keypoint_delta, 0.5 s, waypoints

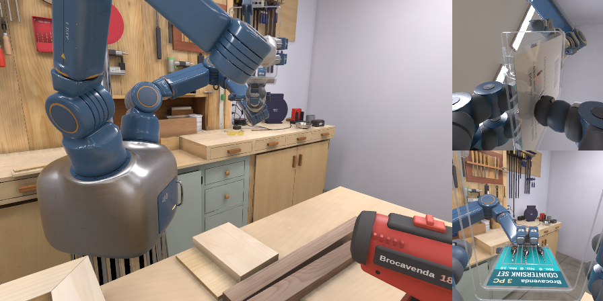R 56 -69 629, 17 -12 98, 99 1 -17, 106, tips 0 -62 116, 15 67 117, -16 67 116. L 84 -3 783, -14 -51 -85, -8 86 -51, 11, tips 0 17 107, 15 -16 109, -15 -16 109. Camera 403, 0 25 97, 100 -2 0

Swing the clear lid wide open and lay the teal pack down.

R499557495511413469481413474t500521502i500485504m501482504 L500500500499504498500496503t500501500i500499500m500500499
